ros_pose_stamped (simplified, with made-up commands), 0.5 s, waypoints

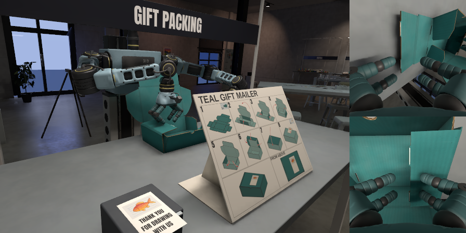R 481 -78 86, 1 0 -100, -2 -100 0, 39, tips 19 -27 112, 19 28 112, -19 28 112, -19 -27 112. L 475 263 63, 1 -67 -74, 2 -74 67, 38, tips 19 27 112, 19 -27 111, -19 -27 112, -19 27 111. Base. Camera 1175 -595 349, -75 61 -26, 62 78 3
right_pose: {position: {x: 0.4813, y: -0.0782, z: 0.0857}, orientation: {x: -1.000, y: 0.012, z: -0.005, w: 0.002}}
right_gripper: {position: 0.0386}
right_thumb: {thumb_x: 0.0186, thumb_y: -0.0272, thumb_z: 0.1116}
right_index: {index_x: 0.0186, index_y: 0.0276, index_z: 0.1119}
right_middle: {middle_x: -0.0186, middle_y: 0.0280, middle_z: 0.1124}
right_ring: {ring_x: -0.0186, ring_y: -0.0269, ring_z: 0.1118}
left_pose: {position: {x: 0.4755, y: 0.2630, z: 0.0626}, orientation: {x: 0.933, y: 0.010, z: 0.004, w: 0.360}}
left_gripper: {position: 0.0382}
left_thumb: {thumb_x: 0.0186, thumb_y: 0.0274, thumb_z: 0.1116}
left_index: {index_x: 0.0186, index_y: -0.0271, index_z: 0.1114}
left_middle: {middle_x: -0.0186, middle_y: -0.0273, middle_z: 0.1115}
left_ring: {ring_x: -0.0186, ring_y: 0.0270, ring_z: 0.1115}
base: {forward: 0.0000, left: 0.0000, turn_left: 0.000}

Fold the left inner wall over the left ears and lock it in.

right_pose: {position: {x: 0.4789, y: -0.1307, z: 0.0444}, orientation: {x: -0.999, y: 0.012, z: -0.004, w: -0.037}}
right_gripper: {position: 0.0279}
right_thumb: {thumb_x: 0.0186, thumb_y: -0.0235, thumb_z: 0.1099}
right_index: {index_x: 0.0186, index_y: 0.0228, index_z: 0.1091}
right_middle: {middle_x: -0.0186, middle_y: 0.0223, middle_z: 0.1102}
right_ring: {ring_x: -0.0186, ring_y: -0.0228, ring_z: 0.1092}
left_pose: {position: {x: 0.4746, y: 0.2626, z: 0.0630}, orientation: {x: 0.933, y: 0.010, z: 0.004, w: 0.360}}
left_thumb: {thumb_x: 0.0186, thumb_y: 0.0269, thumb_z: 0.1114}
left_index: {index_x: 0.0186, index_y: -0.0275, index_z: 0.1112}
left_middle: {middle_x: -0.0186, middle_y: -0.0280, middle_z: 0.1115}
left_ring: {ring_x: -0.0186, ring_y: 0.0272, ring_z: 0.1115}
base: {forward: 0.0001, left: -0.0001, turn_left: 0.000}
